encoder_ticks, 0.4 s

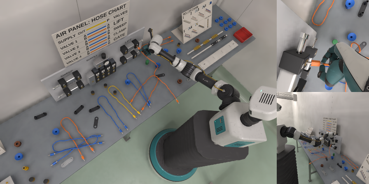R joints 37 48 63 34 -88 135, 513 -650 1067, 76 11 -64, -54 -45 -71, 0, tips 17 34 106, 19 51 108, 7 45 63, -10 43 55, -22 42 51. Torso joints 462. Base. Camera 636 298 2301, -9 -43 -90, -99 -3 11
2468,2593,2767,2432,1050,3582,0,17,34,106,19,51,108,7,45,63,-10,43,55,-22,42,51,462,0,0,2048

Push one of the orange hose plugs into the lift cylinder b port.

2477,2590,2761,2426,1047,3579,0,19,46,99,22,36,97,7,45,63,-10,43,55,-22,42,51,462,0,0,2048
